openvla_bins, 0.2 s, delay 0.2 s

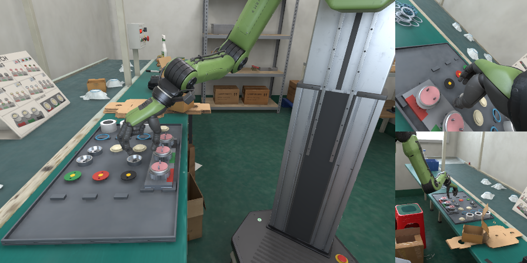R -152 44 624, -9 90 42, -93 8 -36, 47, tips 15 15 124, 23 78 126, 6 78 125, -10 40 66. Base. Camera 1150, 1 -90 -43

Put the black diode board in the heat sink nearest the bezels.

123 138 127 127 128 127 126 128 128 128 128 128 128 128 128 128 128 128 128 128 128 128
